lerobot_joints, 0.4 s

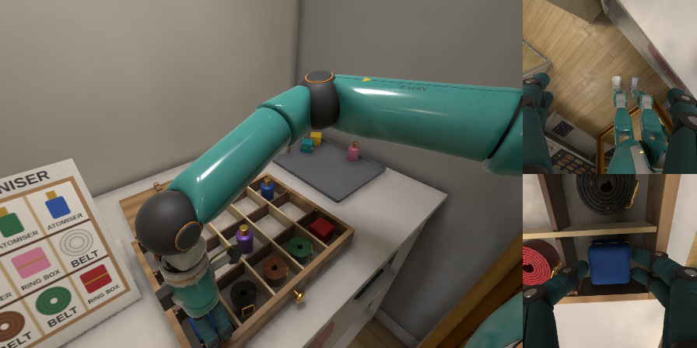R joints 86 49 -82 94 90 -78 -79, 472 -136 891, -1 1 -100, -77 64 2, 47, tips 0 -33 146, 12 32 147, -12 32 147. L joints 101 65 -78 98 -75 90 -35, 465 201 1062, 1 0 -100, 0 -100 0, 126, tips 0 75 145, 12 -74 147, -12 -74 147. Torso joints 487. Base. Camera 339 27 1323, 15 -80 -58, -98 -17 -2
{"right_j1.pos": 85.7, "right_j2.pos": 49.0, "right_j3.pos": -81.8, "right_j4.pos": 93.5, "right_j5.pos": 89.8, "right_j6.pos": -77.8, "right_j7.pos": -78.5, "right_grip.pos": 37, "right_thumb_x.pos": 0.0, "right_thumb_y.pos": -32.7, "right_thumb_z.pos": 145.6, "right_index_x.pos": 11.5, "right_index_y.pos": 31.6, "right_index_z.pos": 146.6, "right_middle_x.pos": -11.5, "right_middle_y.pos": 31.5, "right_middle_z.pos": 146.6, "left_j1.pos": 100.8, "left_j2.pos": 64.7, "left_j3.pos": -78.1, "left_j4.pos": 98.4, "left_j5.pos": -75.3, "left_j6.pos": 90.1, "left_j7.pos": -34.7, "left_grip.pos": 100, "left_thumb_x.pos": 0.0, "left_thumb_y.pos": 75.1, "left_thumb_z.pos": 145.4, "left_index_x.pos": 11.5, "left_index_y.pos": -74.1, "left_index_z.pos": 146.5, "left_middle_x.pos": -11.5, "left_middle_y.pos": -74.1, "left_middle_z.pos": 146.5, "t1.pos": 486.8, "forward.pos": 0.0, "left.pos": 0.0, "turn_left.pos": 0.0}

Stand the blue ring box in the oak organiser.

{"right_j1.pos": 87.9, "right_j2.pos": 54.1, "right_j3.pos": -79.9, "right_j4.pos": 98.1, "right_j5.pos": 92.9, "right_j6.pos": -80.6, "right_j7.pos": -75.0, "right_grip.pos": 38, "right_thumb_x.pos": 0.0, "right_thumb_y.pos": -31.7, "right_thumb_z.pos": 145.6, "right_index_x.pos": 11.5, "right_index_y.pos": 32.2, "right_index_z.pos": 146.6, "right_middle_x.pos": -11.5, "right_middle_y.pos": 32.1, "right_middle_z.pos": 146.6, "left_j1.pos": 100.7, "left_j2.pos": 64.5, "left_j3.pos": -78.2, "left_j4.pos": 98.3, "left_j5.pos": -75.3, "left_j6.pos": 90.1, "left_j7.pos": -34.7, "left_grip.pos": 100, "left_thumb_x.pos": 0.0, "left_thumb_y.pos": 75.2, "left_thumb_z.pos": 145.4, "left_index_x.pos": 11.5, "left_index_y.pos": -74.1, "left_index_z.pos": 146.5, "left_middle_x.pos": -11.5, "left_middle_y.pos": -74.1, "left_middle_z.pos": 146.5, "t1.pos": 487.3, "forward.pos": -0.1, "left.pos": 0.0, "turn_left.pos": 0.0}
